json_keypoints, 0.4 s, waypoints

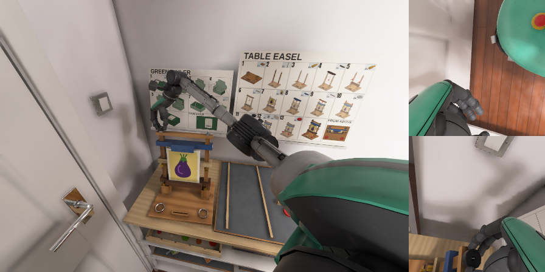R 628 -216 1161, -20 10 -97, 90 41 -15, 21, tips 14 28 124, 25 65 126, 6 64 125, -9 40 59, -20 39 54. L 4 360 482, -68 16 -72, -73 -9 67, 25, tips 15 -27 124, 21 -67 126, 4 -66 125, -12 -68 122, -27 -70 109. Base. Head -36 31. Camera 83 -54 1451, 68 -50 -53, -59 -81 1
{"right": {"points": [652.2, -227.5, 1278.1, 609.3, -224.3, 1164.2, 646.3, -207.5, 1158.2], "thumb": [14.0, 28.3, 124.4], "index": [24.5, 64.8, 125.7], "middle": [6.4, 64.1, 125.2], "ring": [-9.4, 40.2, 59.2], "little": [-20.5, 39.2, 53.9]}, "left": {"points": [85.3, 340.3, 568.3, -12.6, 357.8, 497.4, 20.4, 362.0, 467.1], "thumb": [15.2, -26.7, 124.3], "index": [20.9, -66.8, 125.7], "middle": [4.2, -66.5, 124.9], "ring": [-12.4, -67.6, 121.7], "little": [-27.4, -69.6, 109.0]}, "base": [0.0, 0.0, 0.000], "head": [-0.627, 0.542]}

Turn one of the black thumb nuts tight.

{"right": {"points": [652.2, -234.2, 1278.2, 617.4, -210.0, 1165.2, 640.0, -220.5, 1158.9], "thumb": [18.0, 50.3, 117.3], "index": [22.5, 52.8, 121.7], "middle": [5.4, 55.1, 121.2], "ring": [-10.4, 41.2, 57.2], "little": [-20.5, 40.2, 51.9]}, "left": {"points": [85.3, 340.5, 568.2, -12.6, 358.0, 497.4, 20.5, 362.2, 467.0], "thumb": [15.4, -26.4, 124.3], "index": [20.9, -66.7, 124.9], "middle": [4.1, -65.8, 124.9], "little": [-27.3, -70.2, 109.2]}, "head": [-0.625, 0.542]}
